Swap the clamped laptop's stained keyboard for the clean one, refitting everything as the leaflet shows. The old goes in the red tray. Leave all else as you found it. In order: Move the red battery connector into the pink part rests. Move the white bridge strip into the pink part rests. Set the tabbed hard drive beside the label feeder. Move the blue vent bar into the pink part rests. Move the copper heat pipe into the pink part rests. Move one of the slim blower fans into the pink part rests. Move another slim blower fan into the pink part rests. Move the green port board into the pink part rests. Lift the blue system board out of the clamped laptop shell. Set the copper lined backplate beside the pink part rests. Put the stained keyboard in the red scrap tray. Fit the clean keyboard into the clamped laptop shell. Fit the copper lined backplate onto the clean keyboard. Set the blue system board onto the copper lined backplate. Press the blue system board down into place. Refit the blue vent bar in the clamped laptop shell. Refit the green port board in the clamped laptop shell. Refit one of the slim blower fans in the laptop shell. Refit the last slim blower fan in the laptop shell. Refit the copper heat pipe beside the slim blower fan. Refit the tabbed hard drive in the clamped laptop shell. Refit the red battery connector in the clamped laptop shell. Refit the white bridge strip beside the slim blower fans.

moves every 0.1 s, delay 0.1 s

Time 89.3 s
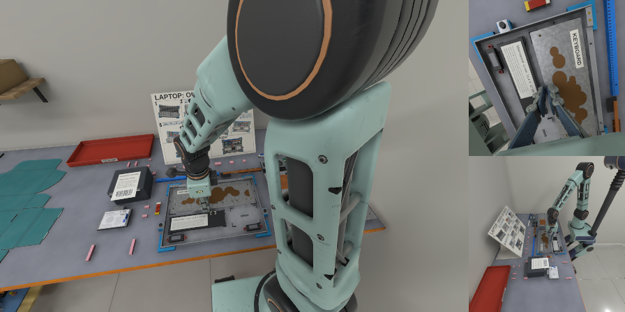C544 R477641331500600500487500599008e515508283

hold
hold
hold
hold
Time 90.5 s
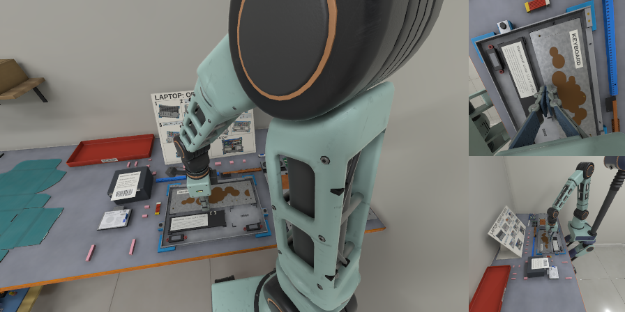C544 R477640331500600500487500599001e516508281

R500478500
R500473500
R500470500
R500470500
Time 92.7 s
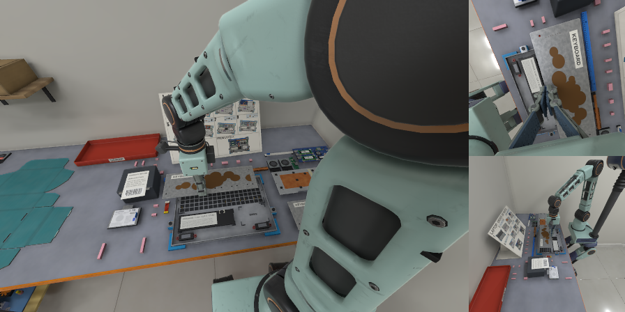C544 R477618331500600500487500599001e524505270

B500528500
B500530500
B500532500
B501534500
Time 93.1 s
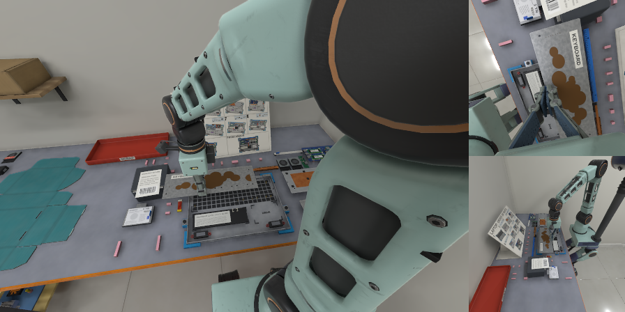C544 R477618331500600500487500599001e522505270

B501536500
B500537500
B500538500
B500539500
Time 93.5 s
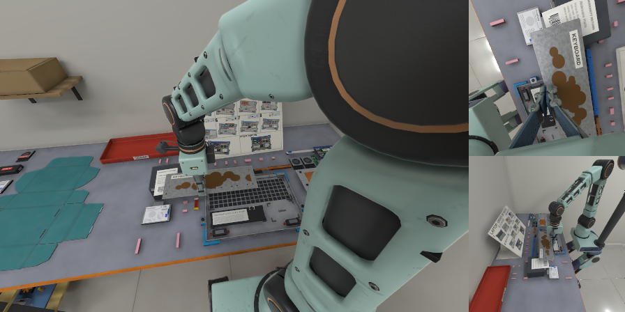C544 R477618331500600500487500599001e524505270

B500539500
B500539500
B500539500
B500539500
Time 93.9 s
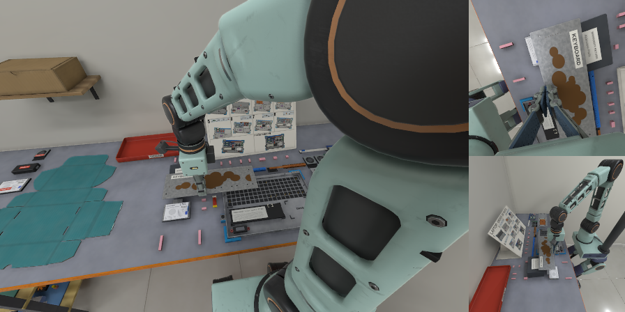C544 R477618331500600500487500599001e522505270

B500538500
B501538500
B501536500
B500535500
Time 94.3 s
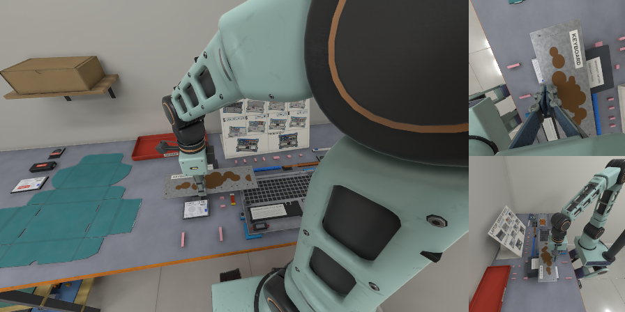C544 R477618331500600500487500599001e522505270

B500533500
B500531500
B500530500
B500528500
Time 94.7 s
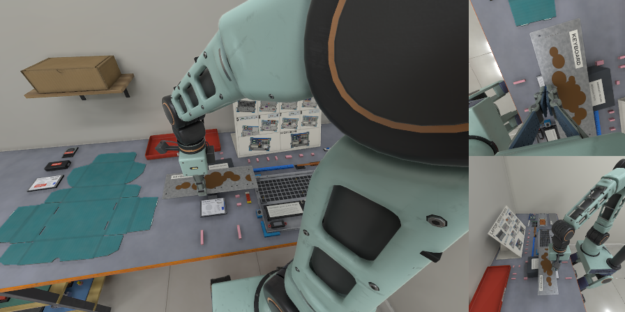C544 R477618331500600500487500599001e522505269

B500524500
B500521500
B500519500
B500516500
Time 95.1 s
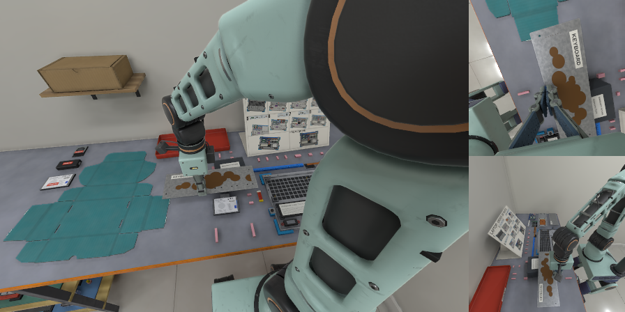C544 R477618331500600500487500599001e523505270

B500513500
B500510500
B500507500
hold
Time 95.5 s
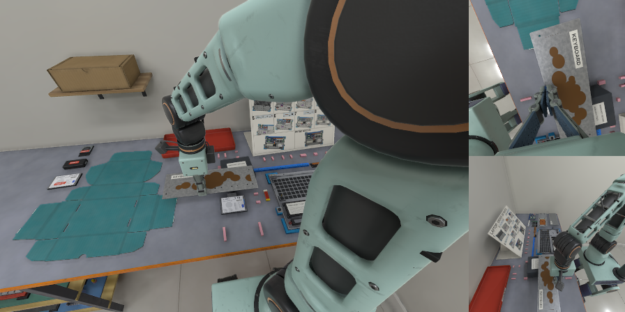C544 R477618331500600500487500599001e524505270

hold
hold
hold
hold
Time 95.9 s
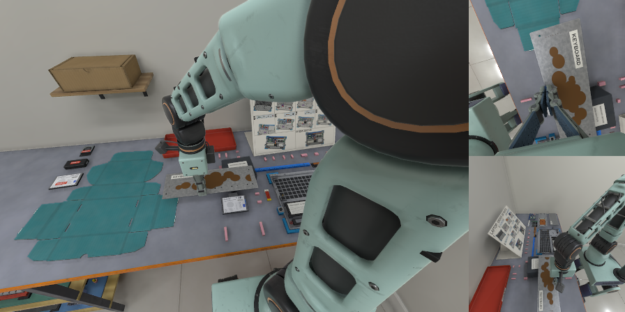C544 R477618331500600500487500599001e524505270

R499500503
R498500508
R495500519
R491499531
R488500542501499500500
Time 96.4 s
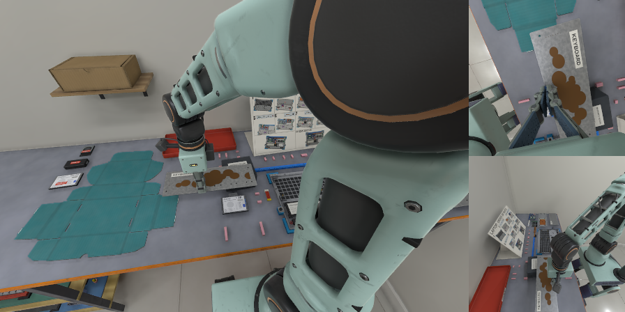C544 R476618337500600500487500599001e520506276

R486500549
R485500552
R485500552501499501500
R486500551
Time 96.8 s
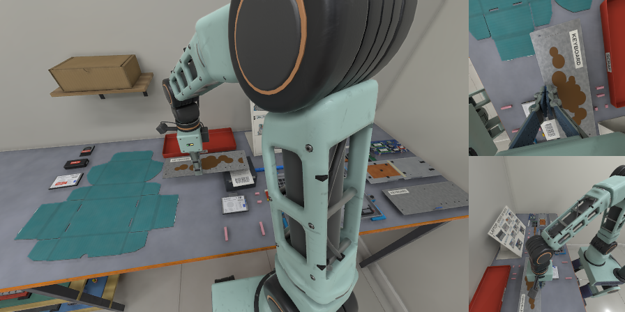C544 R471617355501600500486500599001e514510288

R486500551
R485500551
R485501552501499500500
R486503552
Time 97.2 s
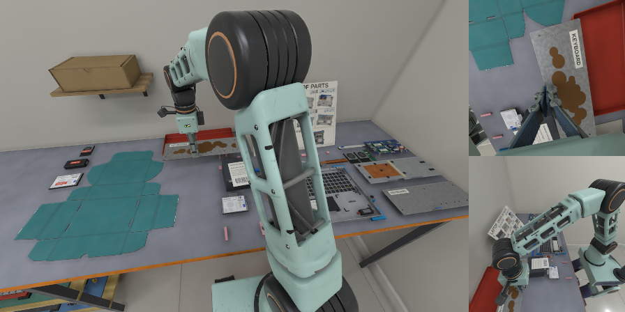C544 R465618377500600500485500599001e506520305

R486507551502499501500
R486514549
R486519547
R488523540
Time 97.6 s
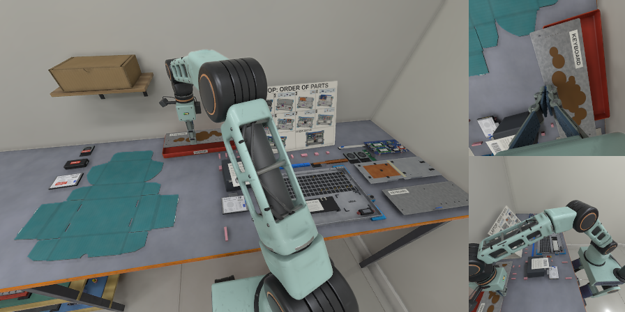C544 R459621399500600500484500599001e500537322

R491524530
R495523518
R498523509
R499520503501499500500
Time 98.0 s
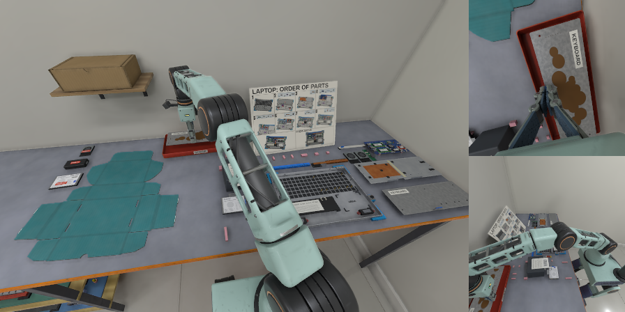C544 R455633412500600501484499599001e495557334

R499518500
R499514499
R500509499
R500505500
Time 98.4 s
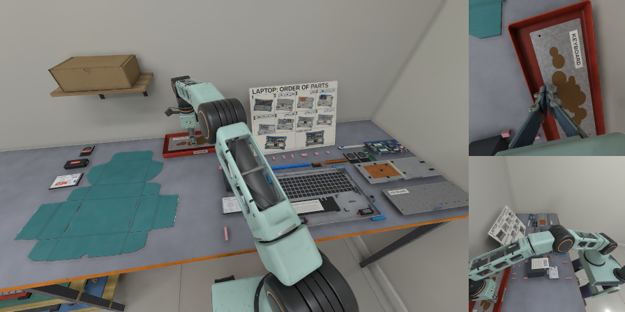C544 R455640413500600501483499599001e495558334

R500503500500500500510
R500502500500500501505
hold
hold
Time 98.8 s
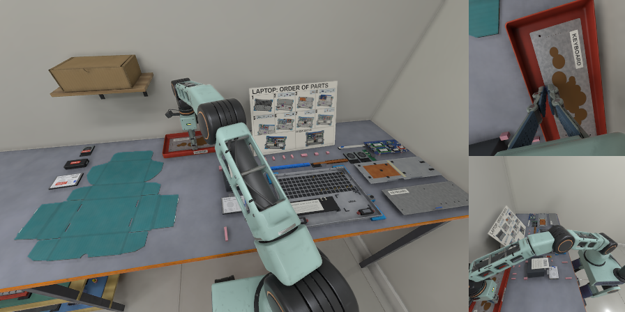C544 R455641413500600501483499599011e495558334

hold
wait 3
R500500501
hold
hold
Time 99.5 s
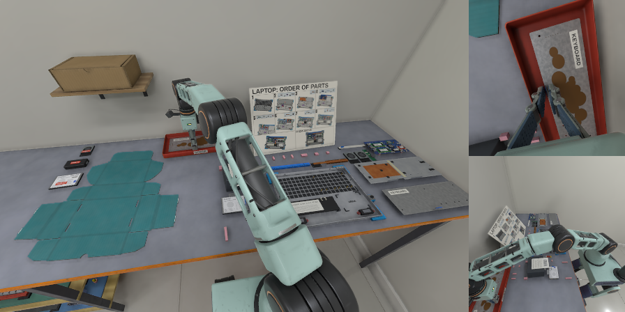C544 R455641413500600502483498599011e495558334

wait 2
Re493501498
Re488501495
Re488501495
Re489501495
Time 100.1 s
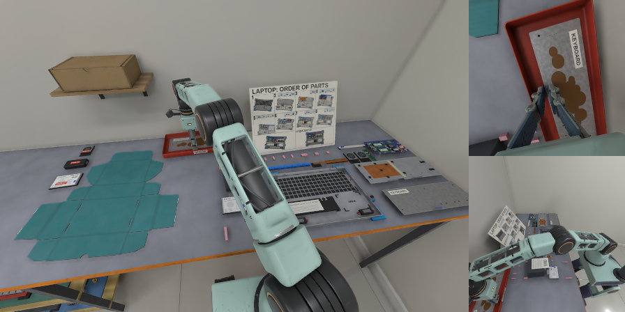C544 R455641413500600501483498599011e492558333

Re489502496
Re488503495
R500497500
R500494500
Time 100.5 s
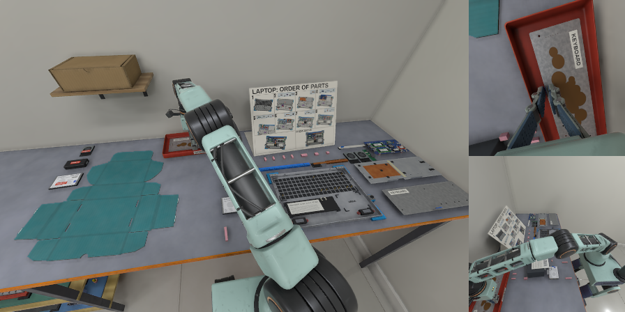C544 R455641413500600501483498599011e488559331

R501485500
R502476499
R507468494
R515467488
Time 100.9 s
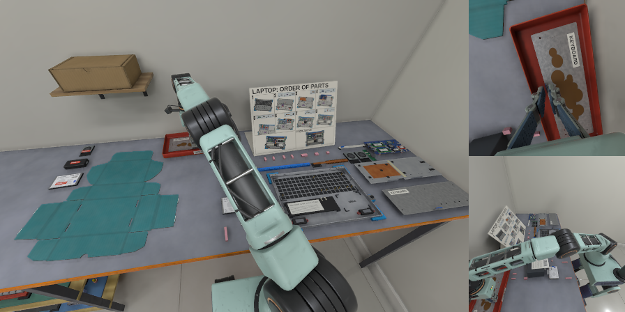C544 R455635413500600502483498599011e488557330

R525469480
R534473473
R540481468499501499500
R542491466
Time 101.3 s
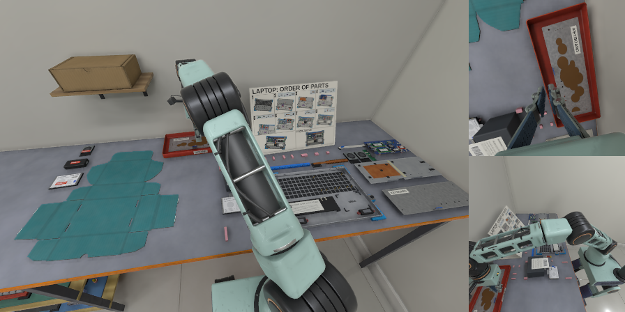C544 R468621403499600502483498599011e495534317

R543498466
R544499465
R544500465
R543500465
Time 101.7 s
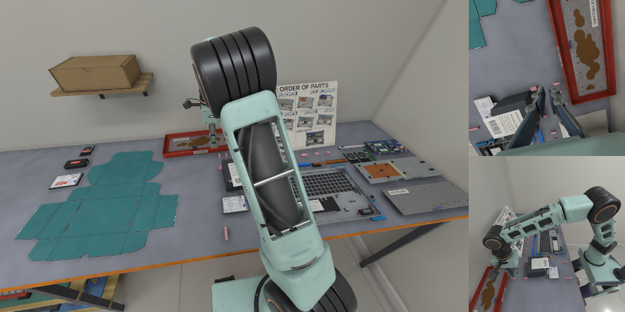C544 R486619388499600502484498599011e505520304

R543500466499501499500
R543500466
R543500466
R543500466
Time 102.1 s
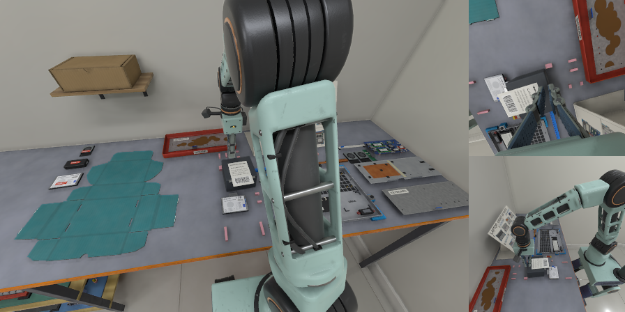C544 R505619372500600502485498599011e516511291

R543499467
R544500466
R544499465499501499500
R542499466
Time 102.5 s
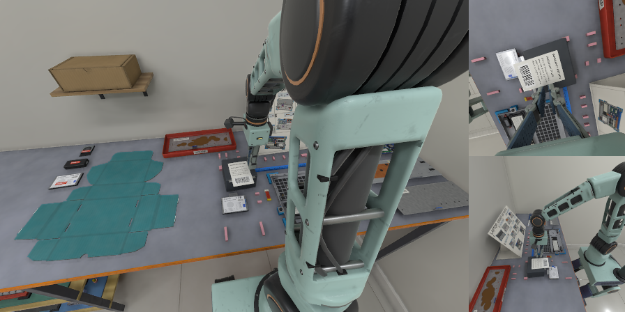C544 R521619359500600501485498599011e523507281

R543500467
R543500466
R543500466
R543500467499501499500
